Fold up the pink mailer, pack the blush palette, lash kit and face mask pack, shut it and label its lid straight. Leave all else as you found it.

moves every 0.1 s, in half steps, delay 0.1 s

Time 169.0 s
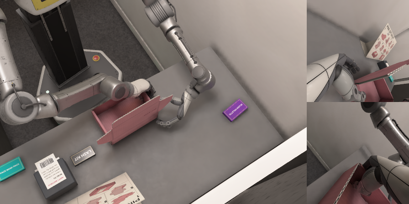C567 R506827394522596486574492566003t517541633i523561634m506560634r489560630e403749348 L521813371403523494485459590064t512489633i525410635m507409635r488409631e519777471

R500498506t492531485i500478490 L500498506 B501500499
R502498516498498499500t492531485i503477489 L504498517500498500500 B502499496
R508498527500496500500t492531485 L509498530500496500500 B505497491
R511498537500494500500t492531485i499479490m500493497 L513498542500494500500 B508496486
R512500544500492500500t492531485i498481491 L519498549500492500500 B510495483
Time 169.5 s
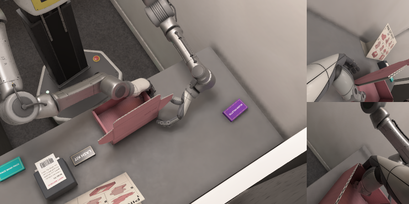C567 R506827395522596486574492567003t517541633i524560634m506561634r489560630e403750347 L521813371403524494485459590064t512489633i525410635m507409635r488409631e519779472

R513500547500492500500t492532485i496482492 L520498552500492500500 B510495482
R512498544500492500500t493532484i493485493m500494497 L518498551500494500500 B510495482
R510498539500494500500t493533484 L512498544500496500500t500500501 B508496484
R507498531500496500500t493532485i496482492 L510498532 B506497489
R503498519t492531485i497480491 L505496519500498500500 B504498494
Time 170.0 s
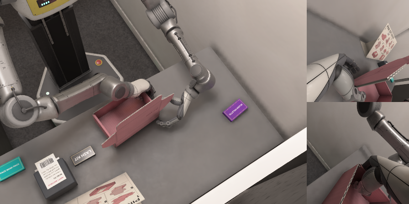C567 R506827394522596486574493567003t517541633i524561635m507561634r489560630e403752346 L521813371403524494484459590064t512489634i525410635m507409635r488409631e521784474

Rt492531485
Rt492531485i499479490
Rt492531485i502478489 L497498501
Rt492531485i499479490
Rt493532485i494484493
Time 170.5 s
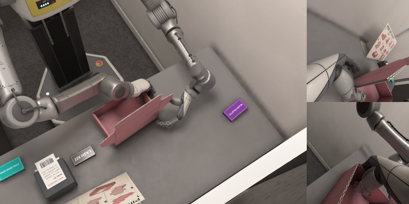C567 R506827394522596486575493566003t517541633i528560634m507560634r489560630e403752345 L521813371403524494484459590064t512489634i525410635m507409635r488409631e521785474

Rt493532485i496483492 Lt500500499
Rt493532485
Rt492531485i497481491
Rt492531485
Rt492531485
Rt491526489i497486494m499496499 L494500504500496500500
